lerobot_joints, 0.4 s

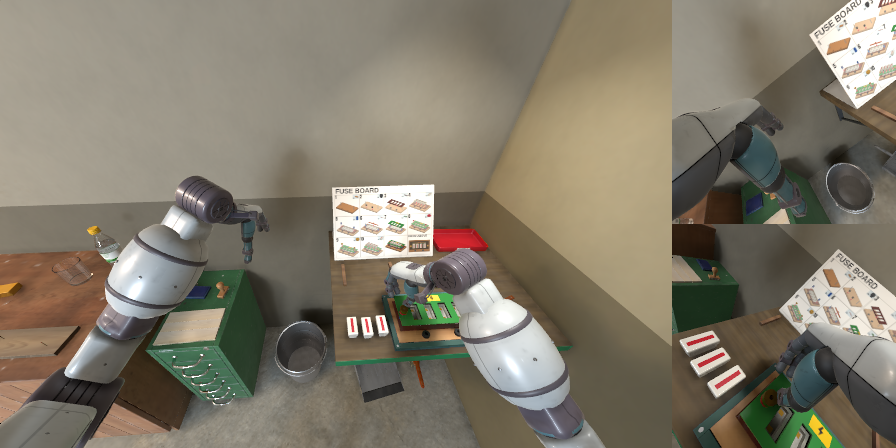R joints 25 30 -18 122 37 -84 3, 575 -160 77, -2 -1 -100, 85 52 -2, 27, tips 16 34 153, 34 81 155, 9 82 154. L joints 37 37 -12 119 33 -97 26, 650 297 210, 0 0 -100, -100 0 0, 119, tips 21 13 152, 30 -130 154, 6 -130 154. Torso joints 549. Base. Camera 142 5 683, 79 6 -61, 8 -100 0
{"right_j1.pos": 25.0, "right_j2.pos": 30.3, "right_j3.pos": -18.0, "right_j4.pos": 121.7, "right_j5.pos": 36.8, "right_j6.pos": -84.3, "right_j7.pos": 2.7, "right_grip.pos": 23, "right_thumb_x.pos": 15.5, "right_thumb_y.pos": 33.7, "right_thumb_z.pos": 152.9, "right_index_x.pos": 33.9, "right_index_y.pos": 81.3, "right_index_z.pos": 154.7, "right_middle_x.pos": 9.2, "right_middle_y.pos": 81.7, "right_middle_z.pos": 154.5, "left_j1.pos": 37.4, "left_j2.pos": 37.3, "left_j3.pos": -11.7, "left_j4.pos": 119.2, "left_j5.pos": 33.1, "left_j6.pos": -96.5, "left_j7.pos": 26.0, "left_grip.pos": 100, "left_thumb_x.pos": 21.4, "left_thumb_y.pos": 13.5, "left_thumb_z.pos": 151.9, "left_index_x.pos": 30.0, "left_index_y.pos": -129.6, "left_index_z.pos": 153.6, "left_middle_x.pos": 5.8, "left_middle_y.pos": -130.1, "left_middle_z.pos": 154.5, "t1.pos": 549.2, "forward.pos": 0.0, "left.pos": 0.0, "turn_left.pos": 0.0}

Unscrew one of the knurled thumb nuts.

{"right_j1.pos": 22.0, "right_j2.pos": 29.4, "right_j3.pos": -18.5, "right_j4.pos": 126.3, "right_j5.pos": 31.6, "right_j6.pos": -85.9, "right_j7.pos": 8.4, "right_grip.pos": 20, "right_thumb_x.pos": 24.5, "right_thumb_y.pos": 37.6, "right_thumb_z.pos": 152.5, "right_index_x.pos": 33.7, "right_index_y.pos": 81.4, "right_index_z.pos": 154.7, "right_middle_x.pos": 9.3, "right_middle_y.pos": 81.9, "right_middle_z.pos": 154.5, "left_j1.pos": 37.5, "left_j2.pos": 37.2, "left_j3.pos": -11.7, "left_j4.pos": 119.2, "left_j5.pos": 33.1, "left_j6.pos": -96.6, "left_j7.pos": 26.0, "left_grip.pos": 100, "left_thumb_x.pos": 21.3, "left_thumb_y.pos": 13.5, "left_thumb_z.pos": 151.9, "left_index_x.pos": 30.0, "left_index_y.pos": -129.6, "left_index_z.pos": 153.6, "left_middle_x.pos": 5.8, "left_middle_y.pos": -130.1, "left_middle_z.pos": 154.5, "t1.pos": 549.1, "forward.pos": -0.1, "left.pos": 0.4, "turn_left.pos": 0.0}
